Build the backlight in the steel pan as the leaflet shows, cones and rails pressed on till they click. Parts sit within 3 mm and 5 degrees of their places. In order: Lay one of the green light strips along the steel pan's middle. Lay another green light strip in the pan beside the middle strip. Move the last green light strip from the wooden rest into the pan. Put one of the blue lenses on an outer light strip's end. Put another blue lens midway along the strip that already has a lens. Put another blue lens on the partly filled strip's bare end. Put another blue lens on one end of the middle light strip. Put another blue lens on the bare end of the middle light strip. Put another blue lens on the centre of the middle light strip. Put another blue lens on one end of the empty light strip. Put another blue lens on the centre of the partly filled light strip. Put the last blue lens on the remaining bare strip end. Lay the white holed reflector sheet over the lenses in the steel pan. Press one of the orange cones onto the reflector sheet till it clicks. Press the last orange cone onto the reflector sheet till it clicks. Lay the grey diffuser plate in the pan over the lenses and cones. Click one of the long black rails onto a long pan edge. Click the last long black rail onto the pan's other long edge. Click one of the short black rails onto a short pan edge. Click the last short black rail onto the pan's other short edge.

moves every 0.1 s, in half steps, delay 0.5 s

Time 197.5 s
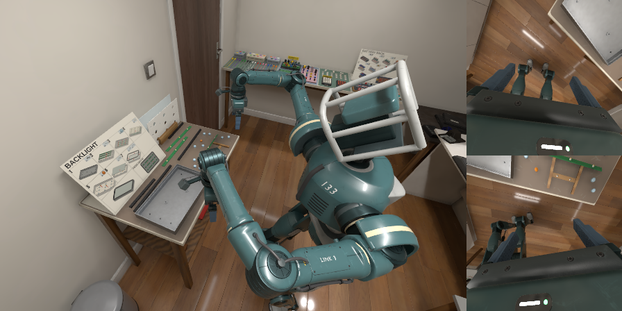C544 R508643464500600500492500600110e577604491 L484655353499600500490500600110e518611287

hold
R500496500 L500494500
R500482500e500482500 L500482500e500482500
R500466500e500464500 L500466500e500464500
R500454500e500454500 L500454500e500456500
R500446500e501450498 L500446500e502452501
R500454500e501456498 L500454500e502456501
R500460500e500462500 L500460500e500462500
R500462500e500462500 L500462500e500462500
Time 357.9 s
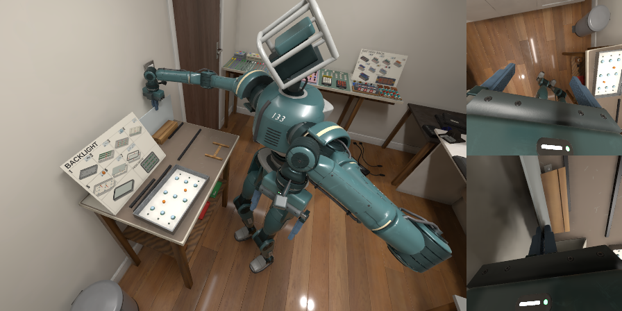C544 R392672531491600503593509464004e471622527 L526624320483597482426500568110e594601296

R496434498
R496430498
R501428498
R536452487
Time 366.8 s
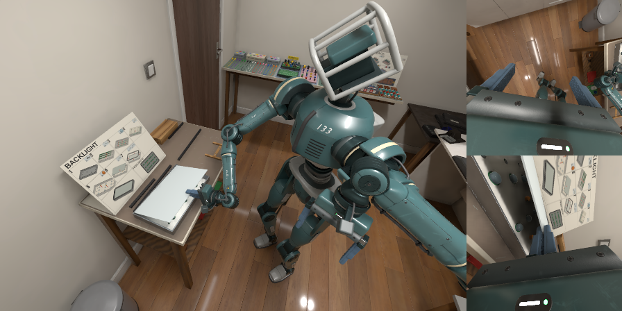C544 R452699399412526539478403514002e504650443 L554624307482597483432500573110e621601277

hold
hold
hold
hold
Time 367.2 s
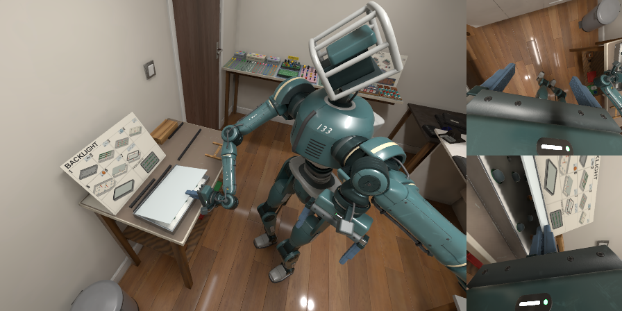C544 R452700399412526540476403511002e504650442 L554624307482597483432500573110e620601277

R499504502498500492514
R500510500493500483500
R500514500492500480500
R501514498491500479500e491490513
R504520497487500468500e487488520
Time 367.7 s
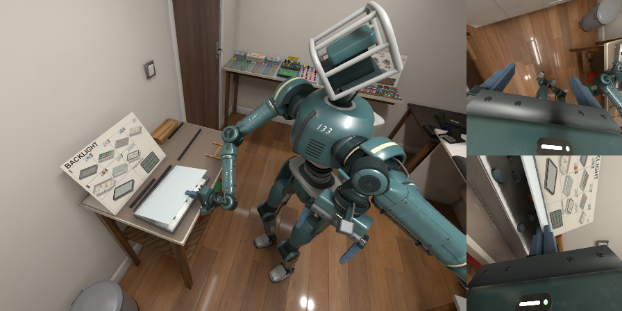C544 R452700399412527540476404512002e504650442 L554624307482597483432500573110e620601277

R509526496483500459500e487490529
R514518494484500462500
R515504492488500471500
R513496493491500482500
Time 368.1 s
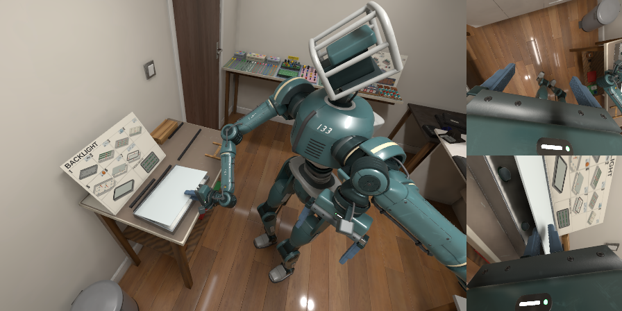C544 R452703399417540538464408517016e503649445 L554624307482597483432500573110e621601277

R511496497495500488500
R508498498496500491500
R508496498496500491500
R512490495
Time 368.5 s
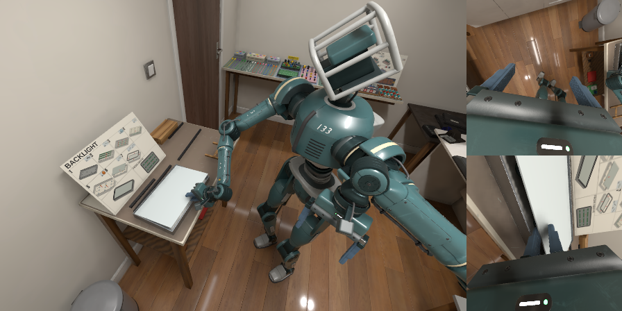C544 R454706398431565532441424527016e500647450 L554624307482597483432500573110e620601277

R512484495
R509480496500500500500
R503478499
R500482500
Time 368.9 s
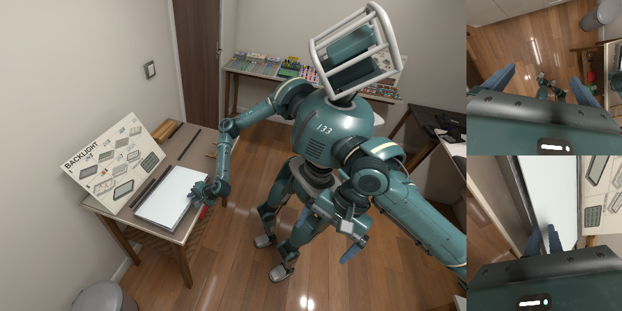C544 R457705397437572529435430531016e500646452 L554624307482597483432500573110e620601277

R500486500
R499492502
hold
R500500500
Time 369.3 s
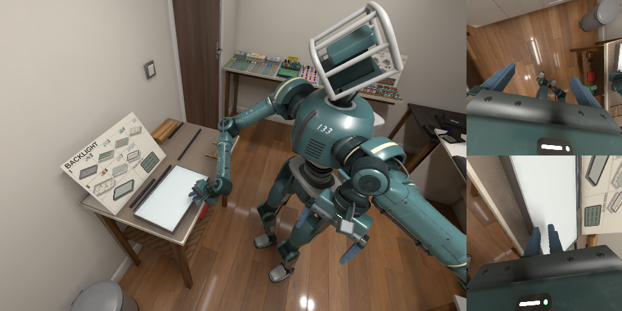C544 R458701396437572529435430531016e499645452 L554624307482597483432500573110e620601277

hold
B501499500
B508497504
B521494511
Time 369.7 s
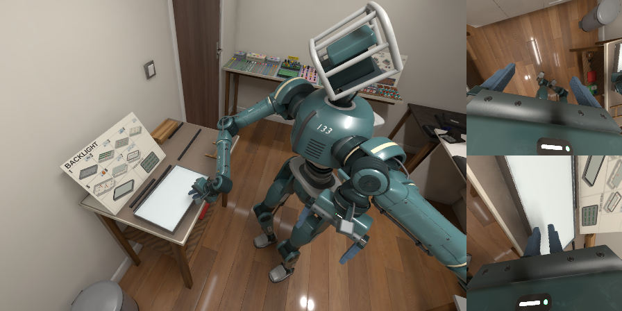C544 R458699396437572529435430531016e499645453 L554624307482597483432500573110e620601277

B535490517
B546486522
B554484526
B556483528
B553484527
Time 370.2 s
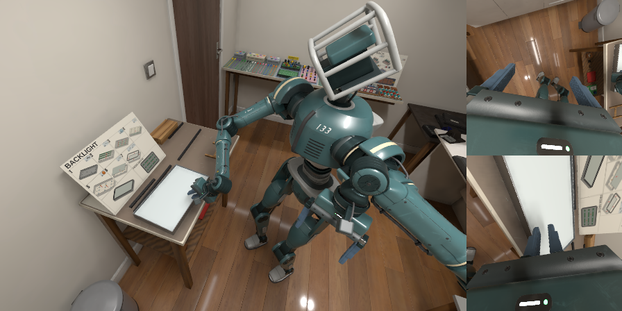C544 R455699394436572528435430530016e494645451 L552624306482597483431500572110e618601277

B546486523
B536489518
B523493512
hold
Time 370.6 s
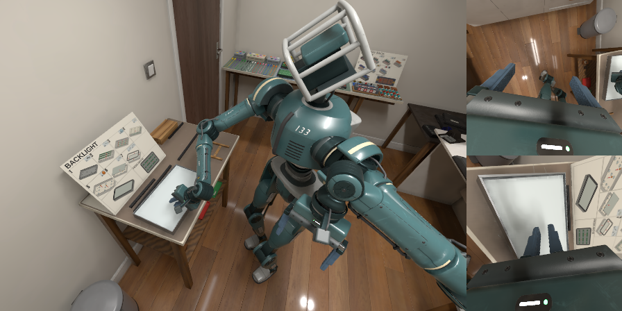C544 R433699381434572523433430525016e468645441 L536624301483597482426500567110e605601277

hold
hold
hold
hold
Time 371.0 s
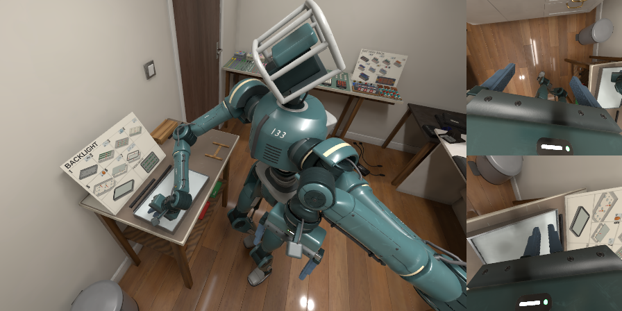C544 R417700371433572519431431521016e450645433 L525625296485597481422500562110e596601277

hold
hold
R504500531498500495510
R508502566497500489500
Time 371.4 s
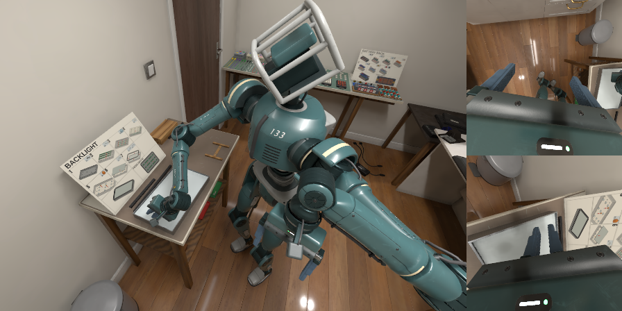C544 R418699371433572519431430521016e450645433 L526624297485597481422500562110e596601277

R514504598496502486500
R517504618494502481500
R518504625495502479500
R519504630495502479500e505470636
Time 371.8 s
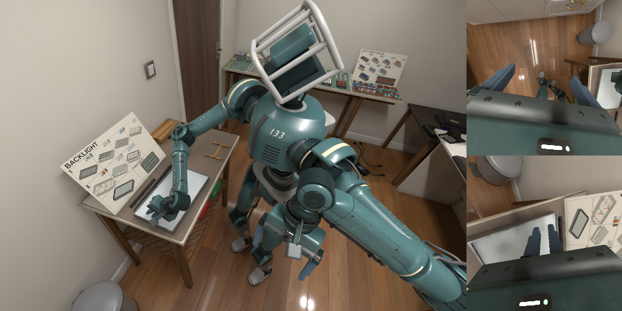C544 R419699375435574519429432521024e449645436 L526625296485597481422500562110e596601277

R519504630495502479500e516460635
R519504630495502479500e529452633
R520504628495502479500
R520504628493502478500
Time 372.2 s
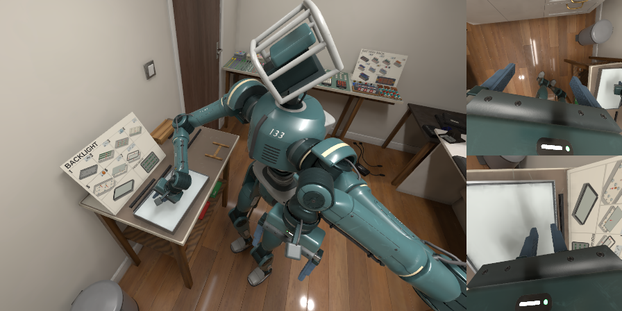C544 R423700401446582516421443525026e447643462 L526624297485597481422500562110e596601277

R518504632493502478500
R518502632495502479500
R519500630495502479500
R519502630495502479500
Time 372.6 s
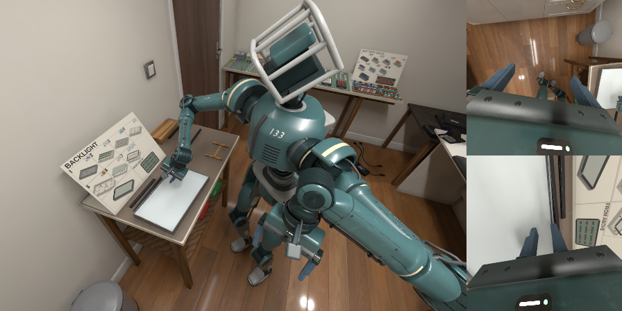C544 R428700425457589513415455528026e454633490 L526624297485597481422500562110e596601277

R520502633495502479500
R521502631495502479500
R520502628495502479500e562438528
R521502631495502479500e557452521
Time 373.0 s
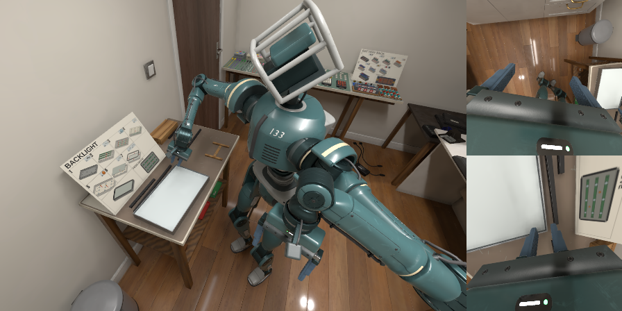C544 R433701454472596508409471531026e469616512 L526624297485597481422500562110e596601277

R521508622495502479500e537464511
R518516607494500481500e514484503
R513532570498500487500
R506544531
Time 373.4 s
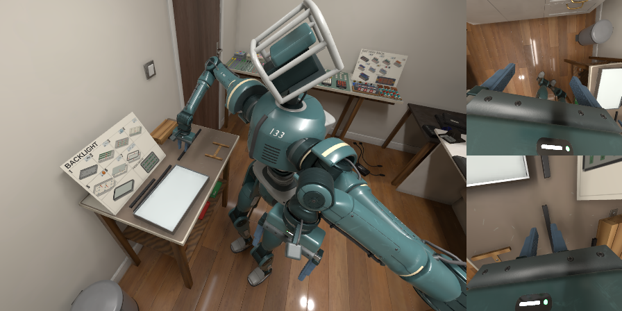C544 R438701482487599504407486533026e484599521 L526624297485597481422500562110e596601277

R504536509
R499518502
R500508500
R501504498
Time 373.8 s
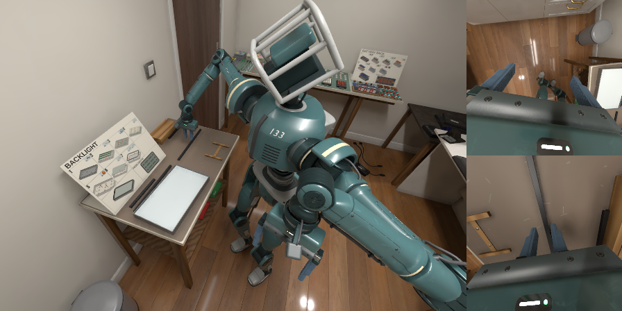C544 R442706505499600500406499535026e489595523 L526624297485597481422500562110e596601277

hold
hold
R500500500
hold
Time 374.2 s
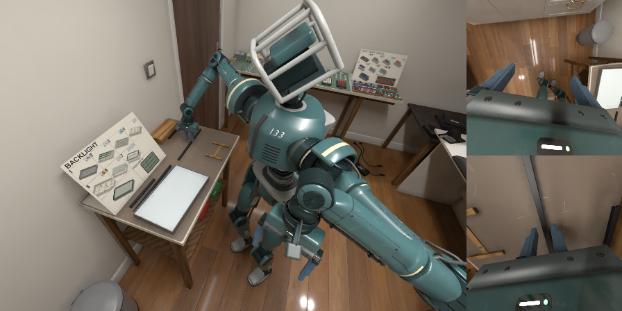C544 R442710506499600500406499535026e487598522 L526624297485597481422500562110e596601277

R500500500498500499500
hold
hold
R500512500
R500522500
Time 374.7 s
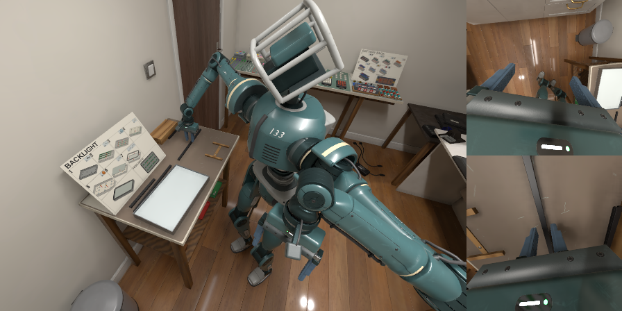C544 R442710506499600500406499535026e486598522 L526624297485597481422500562110e596601277

R500526500
R500522500
R502518501
R500512500501500503500
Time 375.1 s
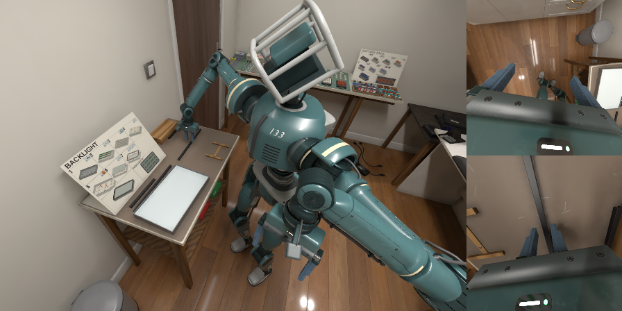C544 R442711506500600500406500535026e486598522 L526624297485597481422500562110e596601277

R500506500
hold
R500500500
hold
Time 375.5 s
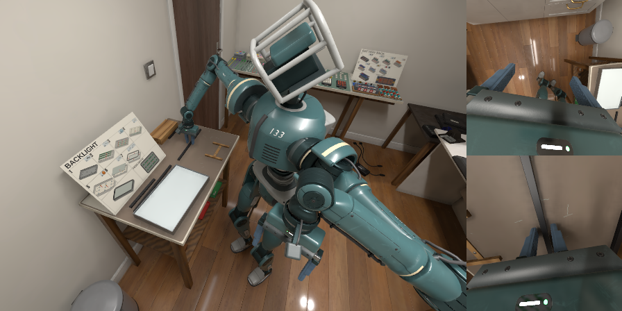C544 R442716506500600500406500535026e483601521 L526624297485597481422500562110e596601277

R500500500500500500474
hold
hold
hold
hold
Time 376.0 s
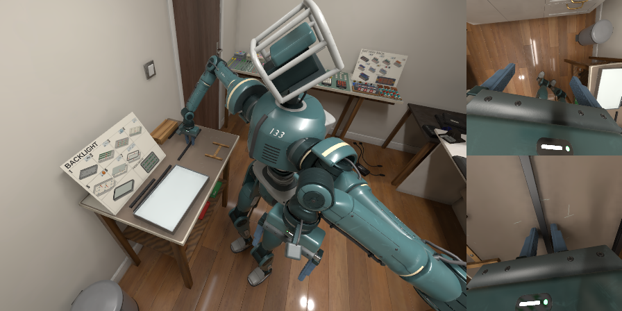C544 R442717506499600500406499535026e483601521 L526624297485597481422500562110e596601277

hold
hold
hold
R500472500
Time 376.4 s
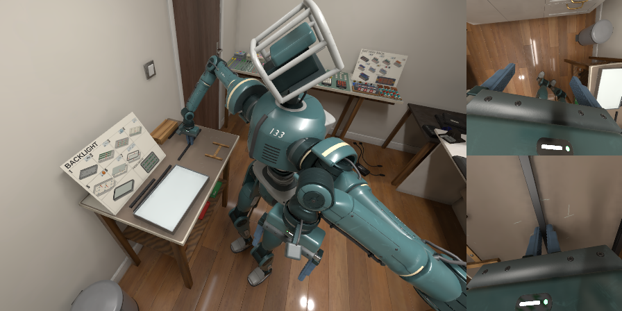C544 R442717506499600500406499535011e483601521 L526624297485597481422500562110e596601277

R500442496
R504426475
R511428445501500503500
R516456414503502504500
R522486390502502505500
R525500380502502505500
R525500380502504505500
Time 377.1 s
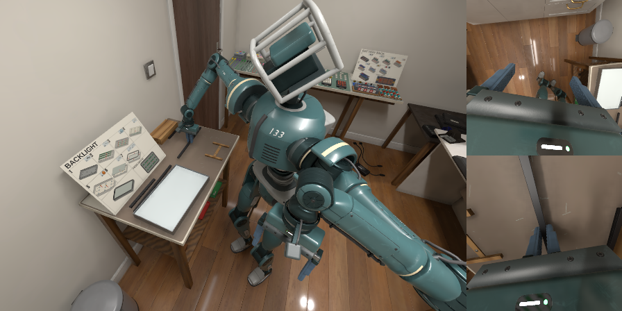C544 R443707503499600500406499535011e488596522 L526624297485597481422500562110e596601277

R523500379501504507500
R523500379501502507500
R524500382502502505500
R525500380502504505500
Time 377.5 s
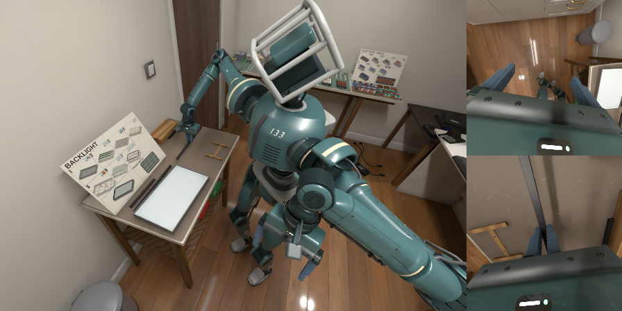C544 R446701485496600502407495535011e486597522 L526624297485597481422500562110e596601277

R525500380502504505500
R527500381502502505500e429588412
R527500381501502507500e433582396
R525500380501502507500
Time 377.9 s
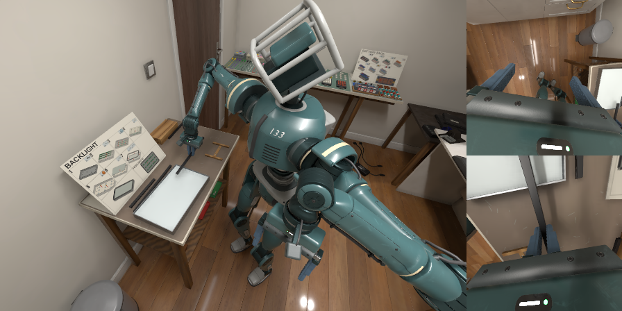C544 R452701455491599504408490537011e474611516 L526624297485597481422500562110e596601277

R528500379502504505500
R527500381502504505500
R526500387502502505500
R523502397502500505500
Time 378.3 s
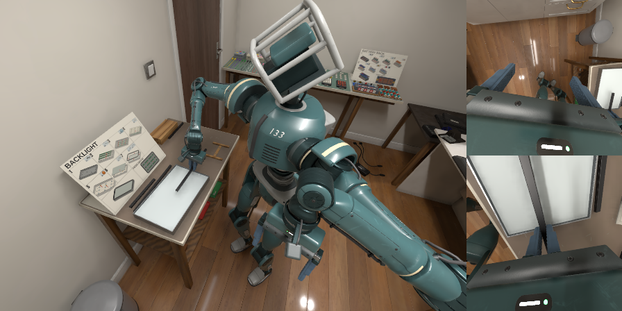C544 R456701432487599506409486539011e458630498 L526625297485597481422500562110e596601277

R517514430e498522418
R510526460499500502500
R504526484
R502518496
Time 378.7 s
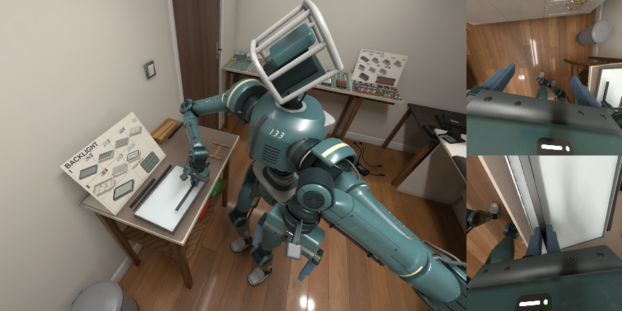C544 R461701406483598508411481541011e450645470 L526624297485597481422500562110e596601277

R500508500
hold
hold
R500500500
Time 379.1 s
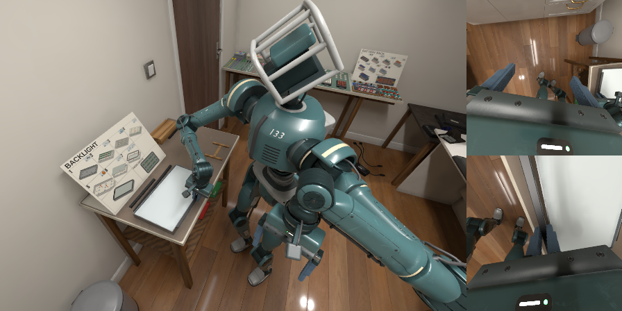C544 R464706393480598509411478541011e450649458 L526624297485597481422500562110e596601277

hold
hold
R488506505
R476512510502502501500
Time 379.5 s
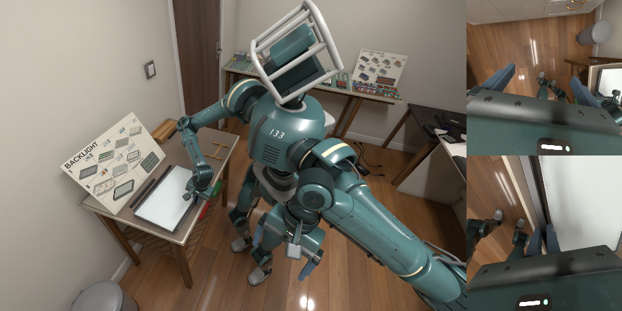C544 R464707393480598509411478541011e451649458 L526624297485597481422500562110e596601277

R477512508
R488508505
R494504503
R496502503
R494502503
R494502503499500497500
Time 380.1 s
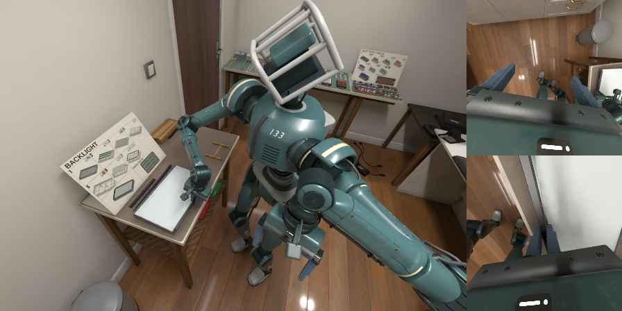C544 R460709394480598510412478541011e451649460 L526624297485597481422500562110e596601277

R495502502498500495500
R497502501498500492500
R497504501494500486500
R500504500491500479500
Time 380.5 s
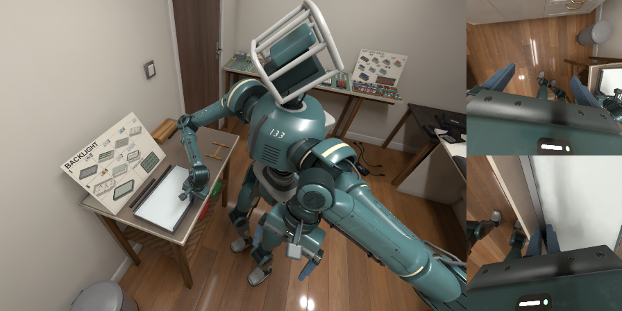C544 R459709395480598510412478541011e450649461 L526624297485597481422500562110e596601277

R500506500491500482500
R500504500492500485500
R500500500495500488500
hold
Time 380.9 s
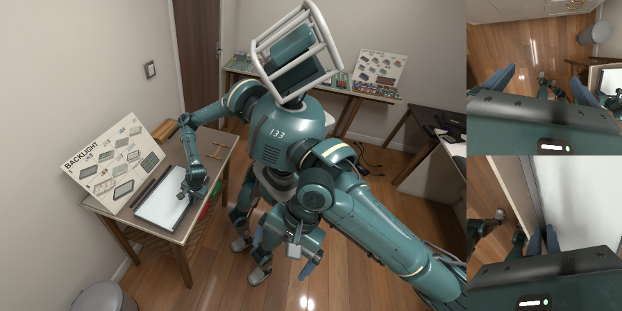C544 R459709395491599505410489542011e450648464 L526624297485597481422500562110e596601277

hold
R498502499
R498508499
R500512500
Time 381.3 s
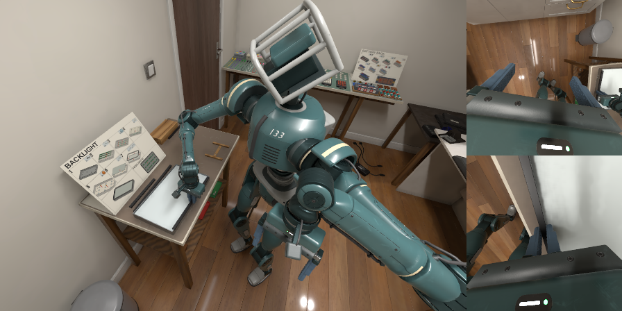C544 R459710395500600500409500542011e451647468 L526624297485597481422500562110e596601277

R500516500
R500522500
R500528500
R499532502
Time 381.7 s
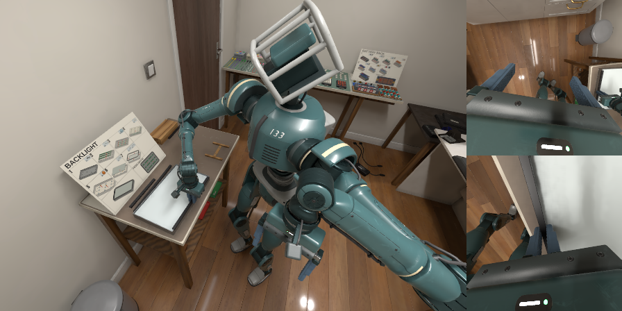C544 R459710395500600501409500542011e451647468 L526624297485597481422500562110e596601277

R499534502
R500534504
hold
hold
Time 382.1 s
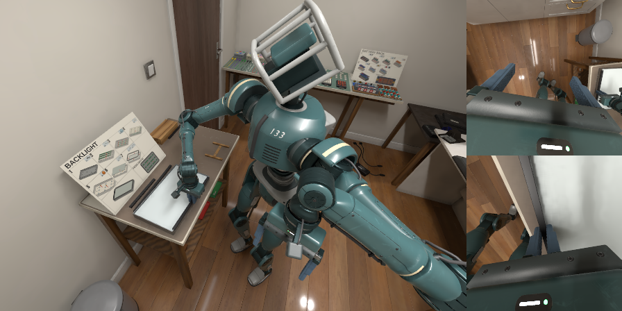C544 R459711395500600500409500542011e451647468 L526624297484597481422500562110e596601277

hold
R501526503
R500512500
R498504499
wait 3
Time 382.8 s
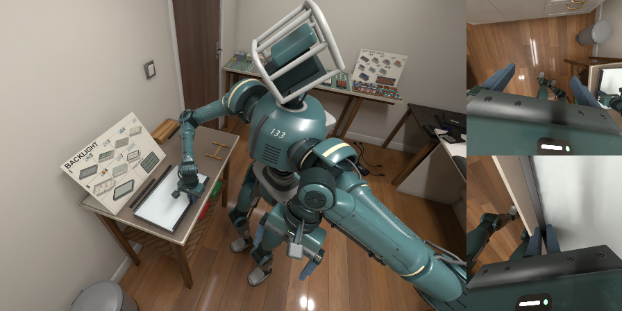C544 R459711395500600500409500542011e451647468 L526624297484597481422500562110e596601277

hold
R500500500
hold
hold
